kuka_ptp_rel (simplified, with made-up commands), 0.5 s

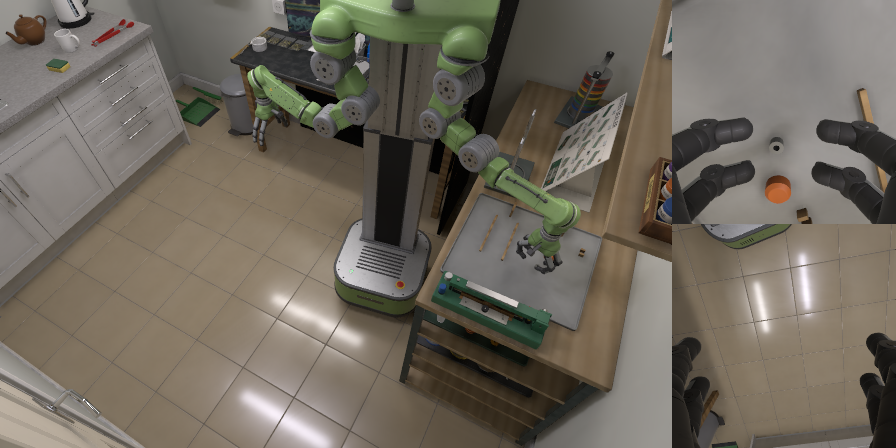R joints 101 -36 72 77 119 150 36, 21 -514 143, 0 0 -100, 95 -31 0, 126, tips 18 -74 147, 18 74 147, -18 74 147, -18 -74 147. L joints 61 -14 79 26 37 -111 31, 293 573 74, 1 -1 -100, -57 -82 0, 44, tips 19 30 131, 18 -30 131, -18 -30 131, -18 30 131. Torso joints 792. Base. Camera 1269 261 1341, -57 -23 -79, -33 94 -4

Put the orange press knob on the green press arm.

R: PTP_REL {A1 -0.03, A2 0.08, A3 -0.04, A4 -0.06, A5 0.00, A6 -0.01, A7 0.04}
L: PTP_REL {A1 12.90, A2 6.92, A3 -7.60, A4 -4.49, A5 -3.87, A6 7.85, A7 12.51}
L: GRIP(44.5)
